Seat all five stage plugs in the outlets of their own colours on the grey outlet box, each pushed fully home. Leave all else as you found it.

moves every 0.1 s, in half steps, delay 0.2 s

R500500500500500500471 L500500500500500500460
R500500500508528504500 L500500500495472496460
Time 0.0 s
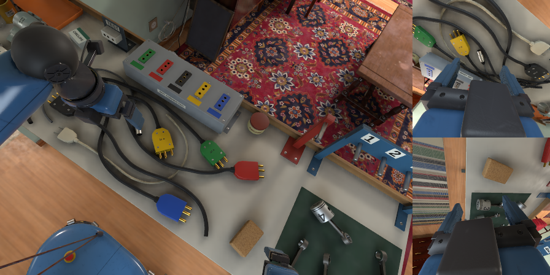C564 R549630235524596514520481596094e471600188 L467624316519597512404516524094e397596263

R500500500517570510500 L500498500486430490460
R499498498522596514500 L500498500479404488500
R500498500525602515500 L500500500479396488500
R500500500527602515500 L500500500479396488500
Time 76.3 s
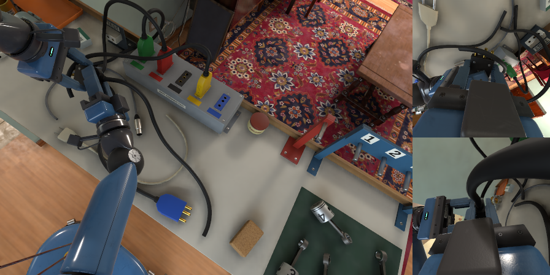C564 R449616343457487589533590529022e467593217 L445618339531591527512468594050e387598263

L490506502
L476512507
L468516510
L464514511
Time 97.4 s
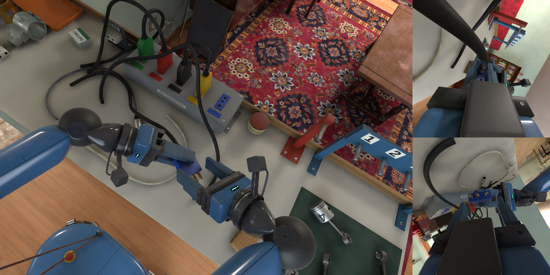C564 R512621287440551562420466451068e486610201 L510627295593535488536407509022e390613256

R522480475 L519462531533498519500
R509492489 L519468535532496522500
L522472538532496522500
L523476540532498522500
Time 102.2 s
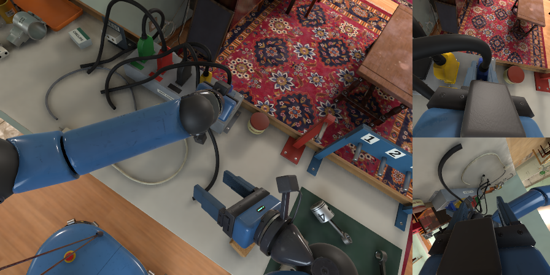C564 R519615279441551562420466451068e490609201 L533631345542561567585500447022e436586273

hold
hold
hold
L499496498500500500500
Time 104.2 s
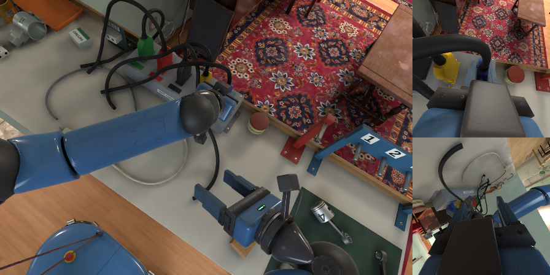C564 R519615279440551562420466451068e490609201 L533631345542561567585500447022e436587273

hold
L499502498
L493492490502500499500
L482472474
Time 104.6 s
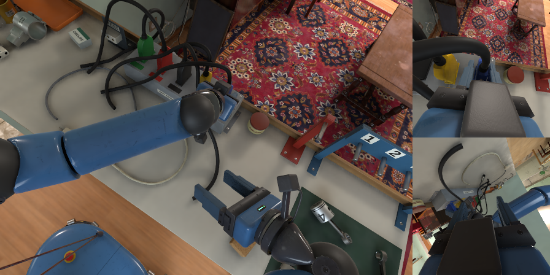C564 R519615279441551562420466451068e490609201 L533630346542561567585500447034e436587273

L470460457
L462456441
L453460433
L451468429
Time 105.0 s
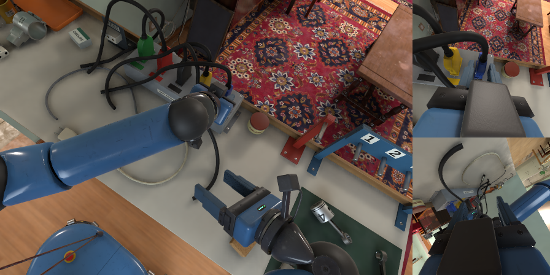C564 R519615279440551562420466451068e490609201 L528624339542560568585500447034e431592269

L456476436
L464484447
L473490465
L487496485
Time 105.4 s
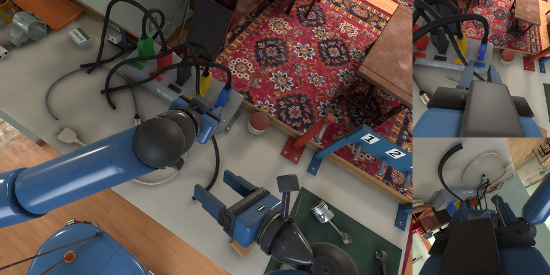C564 R519615279440551562420466451068e490609201 L519617324542560568585500447034e421601261

hold
hold
hold
hold
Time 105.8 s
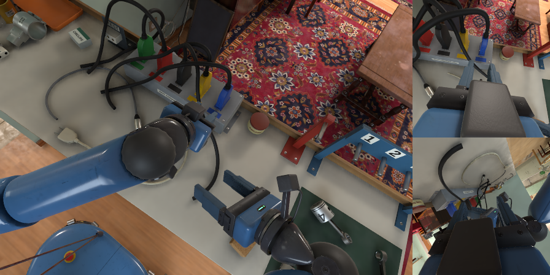C564 R519615279440551562420466451068e490609201 L516617321542560568585500447034e418603259

hold
hold
hold
hold
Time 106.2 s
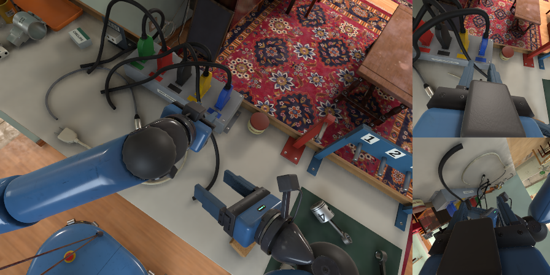C564 R519615279441551562420466451068e490609201 L516617321542560568585500447034e418603259

hold
hold
hold
hold
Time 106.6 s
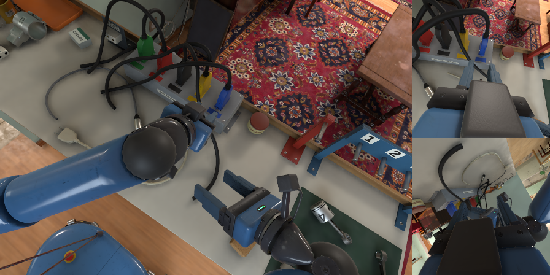C564 R519615279441551562420466451068e490609201 L516617321542560568585500447034e418603259

done
